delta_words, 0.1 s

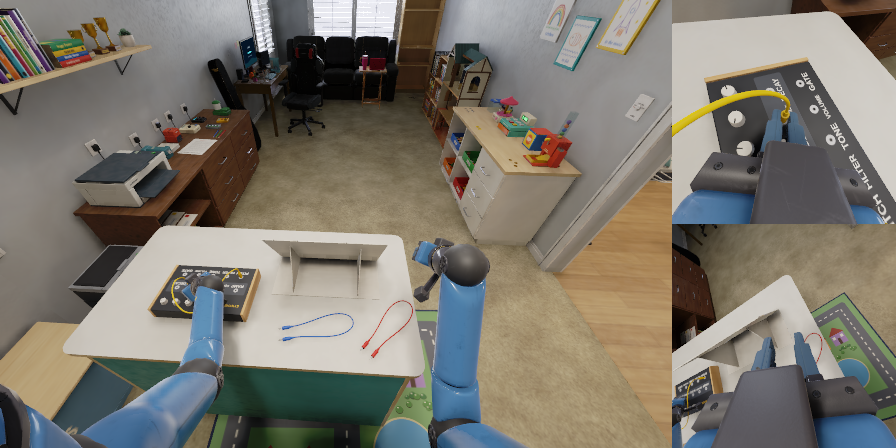R 233 523 450, 2 71 71, 92 27 -29, 30. L -528 805 549, -67 60 44, 55 0 84, 11. Base. Camera 887, 0 67 74, 100 0 0

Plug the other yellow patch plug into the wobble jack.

R left 1 L down 2 tipaway 0 close 11 B500500500
